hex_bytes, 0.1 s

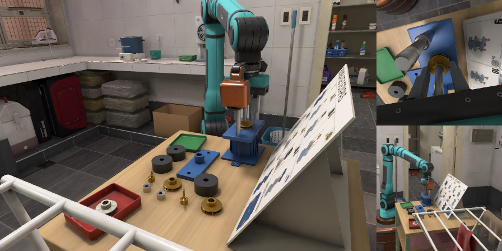R 152 251 692, 0 100 0, 88 0 -48, 37. Camera 1170, -2 36 93, 100 5 0

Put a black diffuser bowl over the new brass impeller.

7E87EA6C5800800800A9A
